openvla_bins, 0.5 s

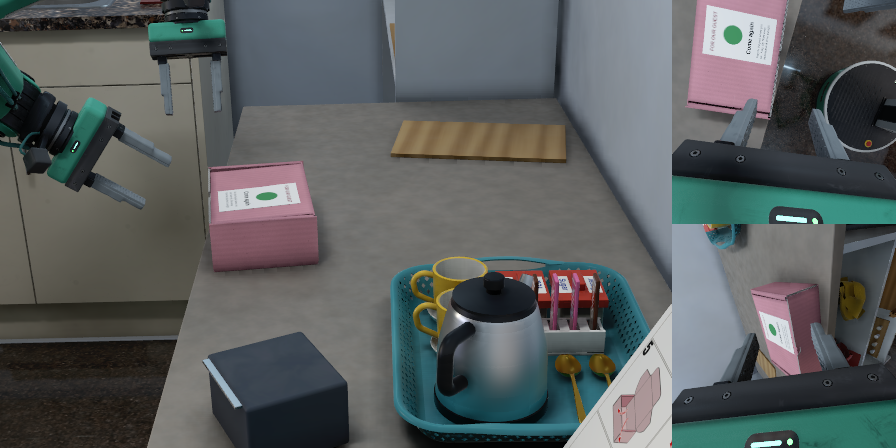R -250 -60 1447, 83 47 31, -55 79 29, 60. L -211 -175 1593, 7 100 1, -99 8 -9, 60. Base. Camera 1460, -3 -91 -41

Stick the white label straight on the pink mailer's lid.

done
